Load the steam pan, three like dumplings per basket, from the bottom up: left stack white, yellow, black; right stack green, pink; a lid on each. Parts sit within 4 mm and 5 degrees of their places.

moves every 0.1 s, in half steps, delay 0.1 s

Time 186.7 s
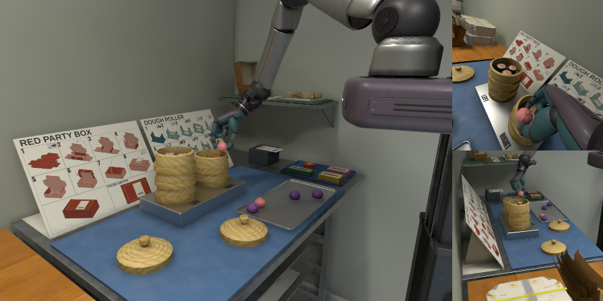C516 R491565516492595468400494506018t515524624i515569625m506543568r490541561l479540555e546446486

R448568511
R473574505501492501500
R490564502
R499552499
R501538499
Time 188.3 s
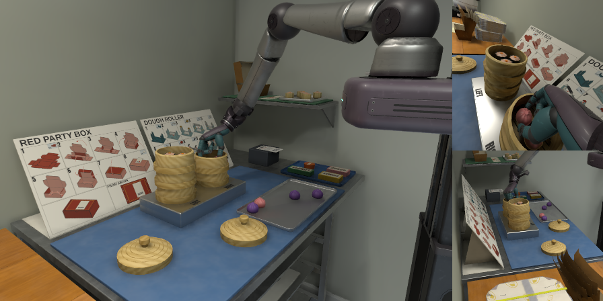C516 R482580518496595468400494495022t515521624i515573625m506543568r490541561l479540555e538467488

R525406485504498501500t500498500i500502500m500500504r500499504e518402487
R555416466513496504500m500500504
R585444449523494505500i500501500m500500503l500500502
R608480431530494507500r500500502
R617504427534494508500e585422504
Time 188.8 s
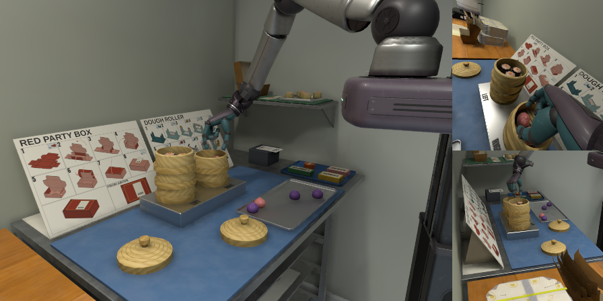C516 R489565514494596474401492493027t515518624i515576625m506543573r491540564l479540558e543448485

R619522426534492508500l500500501e595450517
R617536427534492508500
R610554431534492508500
R601572436534492508500
R585594446534492508500
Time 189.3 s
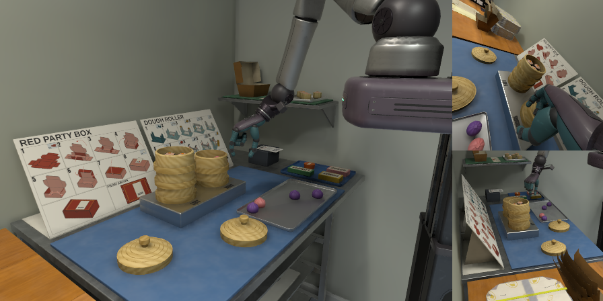C516 R514571500488599499402489486028t515517624i515576625m506543574r491540566l479540559e566440491

R567610456534492508500
R546622469530492507500
R528626480526494505500
R515616490
R508598494
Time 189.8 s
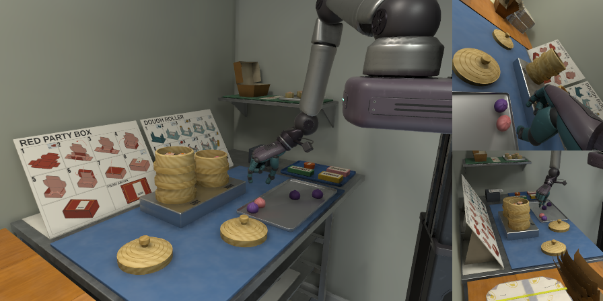C516 R525592494483597518403487480028t515517624i515576625m506543574r491540566l479540559e575458498

R503572497
R503552497
R500530497
R501514499
hold
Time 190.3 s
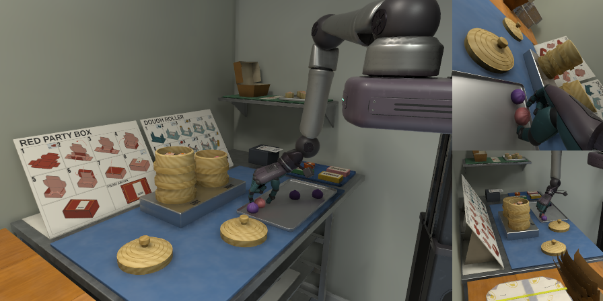C516 R526607493483596521403487478028t515517624i515576625m506543574r491540566l479540559e574474500

hold
hold
Rt500505500i500495500
hold
Ri500495500
Rt500504500i500495500
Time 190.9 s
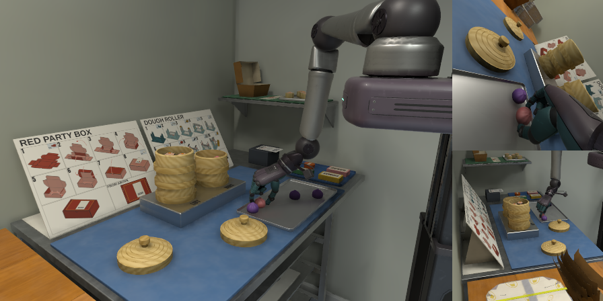C516 R526608493483596521403487478022t515521624i515572625m506543574r491540566l479540559e574474500

Rt500502500i500497500
Rt500503499i500497499m500500498r500500498l500500498
Rt500505499i500495499m500500497r500500497
Rm500500497l500500497
R500492497m500500497r500500497
R500482497r499501498e506484500
R500460497l501501499e507462498
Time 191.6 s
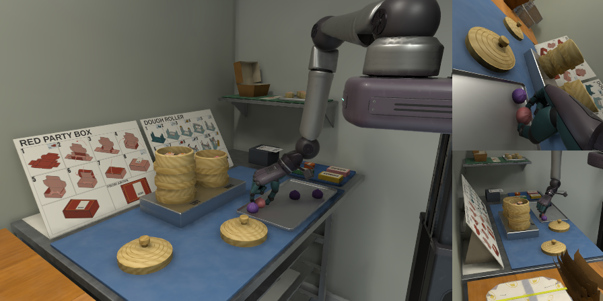C516 R526608493483596521403487478020t515522624i515571625m507543570r491540563l478540556e574474500

R500434500500496500500e506436494
R494406503500492500500e505408489
R487386510500486500500
R475376517500482500500
R460376528500480500500
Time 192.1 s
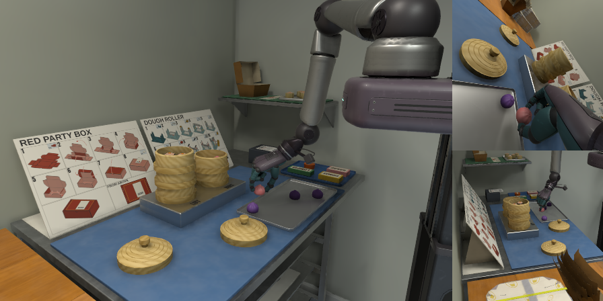C516 R525594494482596521404488475019t515523624i515571625m507543569r490541561l479541555e575460499

R444386538500478500500
R429400548500478500500
R416418558500478500500
R404436565500478500500
R397454573500478500500
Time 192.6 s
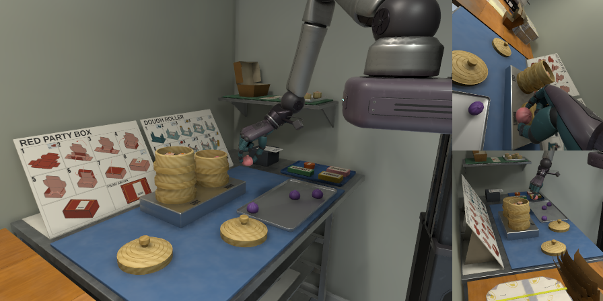C516 R513572502479596518409487461019t515523624i515570625m507543569r490541561l479541555e566440491

R391468576500478500500
R391482576500478500500e425546492
R391492576500478500500e429566499
R399514570500482500500
R415542560501486501500
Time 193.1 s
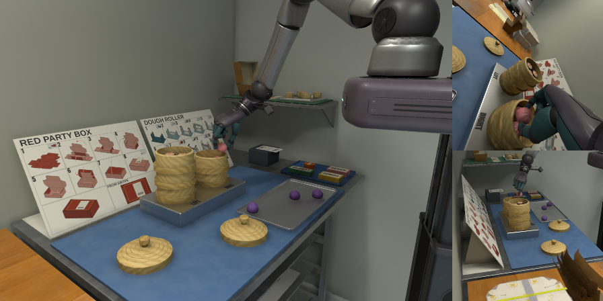C516 R491566518477596514416487447019t515523624i515570625m507543569r490541561l479541555e549445487

R439562541501490501500
R465566522
R486558509
R499548501
R501534499
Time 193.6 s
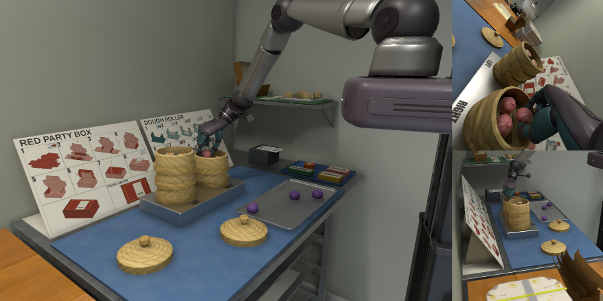C516 R479576526476596512421487441019t515523624i515570625m507543569r490541561l479541555e541464489

R503520497
R501506499
hold
hold
Rt499502500m500500499r500500499
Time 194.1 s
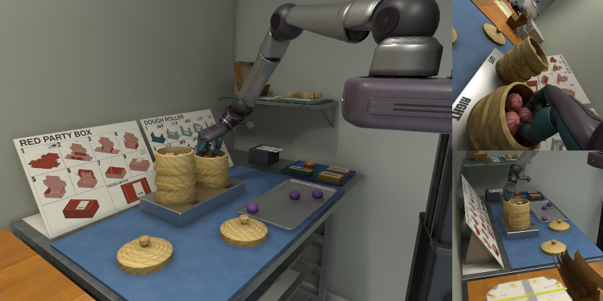C516 R479581526475596512420487441019t515523624i515570625m507543569r490541561l479541555e541468489

R501496499t500501500i500499500m500500499
R501494499t500499500i500501500m500500501r500500501
R501490499t500497500i500504500m500500501r500500501
R501474496t500495500i500505500
R503454494t500497500i500505500m500500501l500500501e507458496
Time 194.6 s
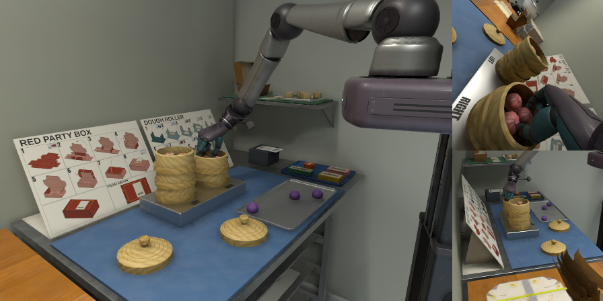C516 R479580526475596512420487441022t515521624i515573625m507543569r490541562l479541555e541467489

R507424479499502499500t500498500m500500503r500500502l500500502e507422487
R512404459497506497500t500498500m500500504l500499503e512392479
R520412425496510496500r500500502
R529438395496514493500r500500502l500499502
R536474373494516492500m500500501r500500502
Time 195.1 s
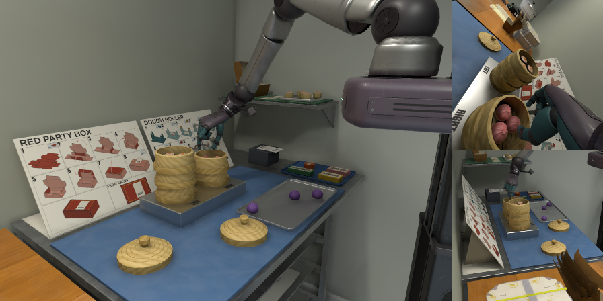C516 R481565519477597512418488444028t515517624i515577625m507543573r490541564l478540558e543447485

R536500365493516493500
R527518362493518493500e521460490
R516528362493518493500
R499530363493518493500
R483532362493516493500
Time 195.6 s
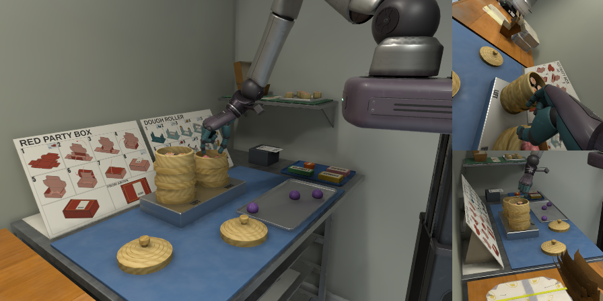C516 R486566492483598510411490455028t515517624i515577625m507543574r490540566l478539559e547438482

R469532365494516492500
R458532368494516492500
R447532371493518490500
R438532377491518492500
R430532380493518493500
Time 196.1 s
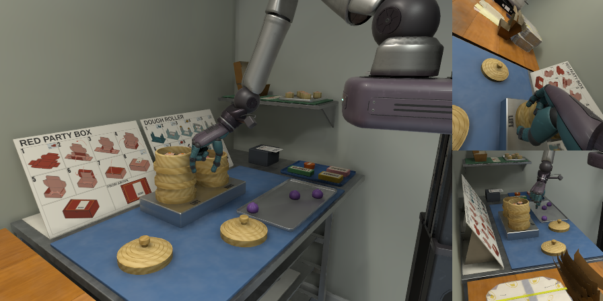C516 R478573465490599507406493467028t515517624i515577625m507543574r490540566l478539559e536441477

R426532384494518494500
R421532385494518494500
R420532390496520493500
R420536390494520492500
R423542393494518494500
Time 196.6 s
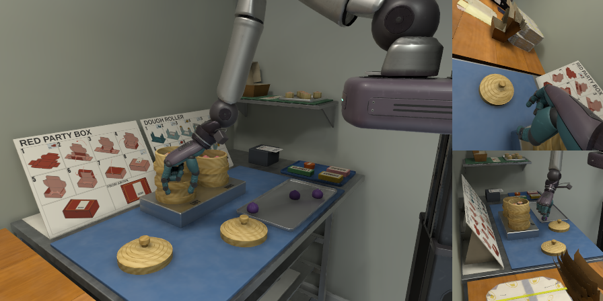C516 R463580442496600503402497479028t515517624i515577625m507543574r490540566l478539559e513446455

R426552395494516494500
R433564402496514496500
R449572426497510497500
R468574453
R485564478
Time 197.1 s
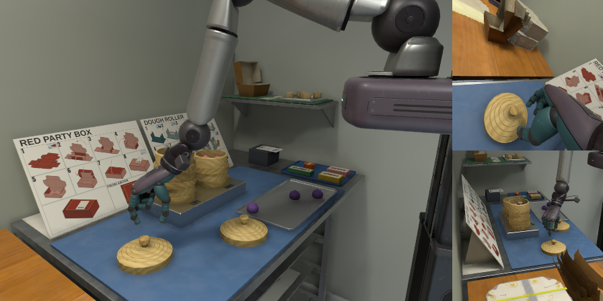C516 R449593422500600500401500489028t515517624i515577625m507543574r490540566l478539559e501459436

R497550492
R501530499
hold
hold
hold
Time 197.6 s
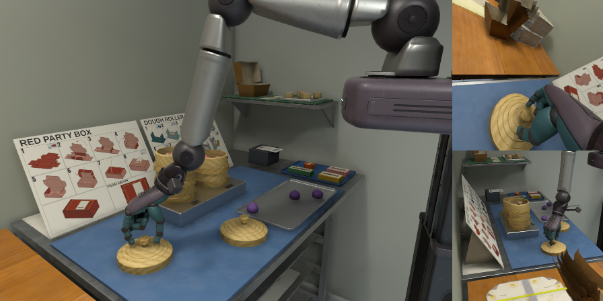C516 R447601420500600500401500490028t515517624i515577625m507543574r490540566l478539559e500465434

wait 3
R503498503
hold
hold
R503498503
hold
hold
Rt500512500i500488500
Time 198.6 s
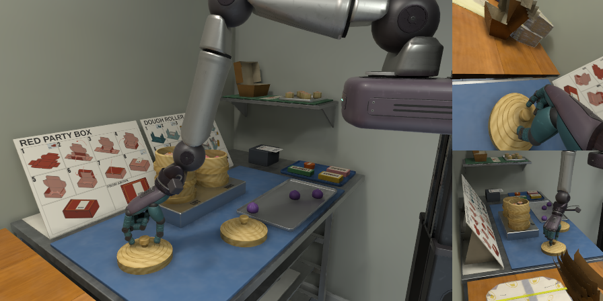C516 R447601421500600500401500490028t515517624i515577625m507543574r490540566l478539559e500465435

hold
Rt501511500i501487500
Rt501509500i501494500
Rt501500500i500497499
Rt501505498i501492497m500500499r500500499l501500499
Rt501510497i502487496m500500497r500500497l501500497
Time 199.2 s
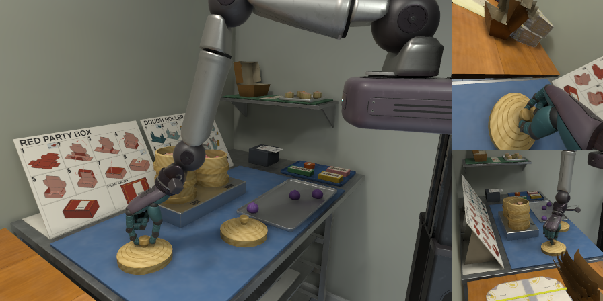C516 R447601421500600500401500490012t515527625i515564625m507543574r490540566l479539559e500465435

Rt501514496i502487496
Rt501515496i502486496m500500497r500500497l501500497
Rm500500497r500500497
Rm500500497l500500498
Rm500500497r500500497l500500498
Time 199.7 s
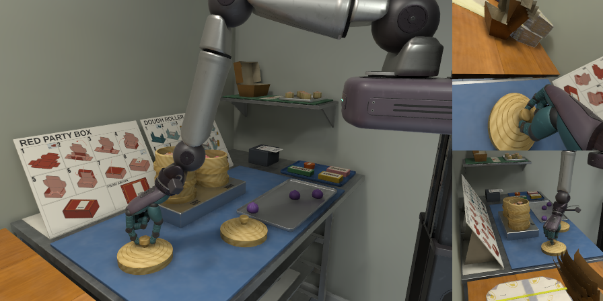C516 R447601421500600500401500490010t515528624i515563625m507543569r490540561l479539555e500465435

hold
Rm500500497r500501497l500501498
R503496500
R503484500m500500497l500501498
R503468500m500501498r500501499l500501499
R501442501
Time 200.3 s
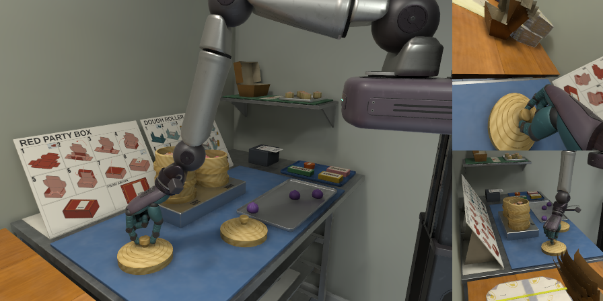C516 R448600420500600500401500490011t515528624i515563625m507544564r490541557l478541552e500463435

R501416501500502500500
R501388504500504500500m500501499r499501499l500501499
R503370506499508499500
R506362514499512499500
R506362525500514500500
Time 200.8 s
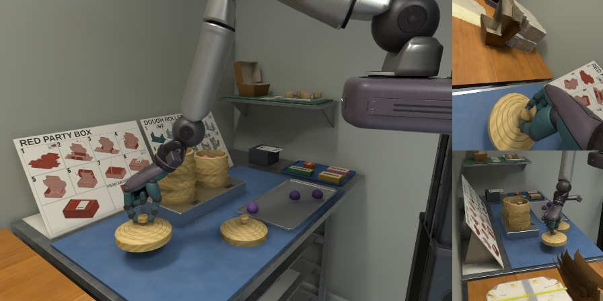C516 R447584421500600500400500492011t515528624i515563625m507545563r490542556l478542551e503449433

R508368544500516500500
R510376562500518500500
R513390585500518500500
R516406602500518500500
R518428617500516500500
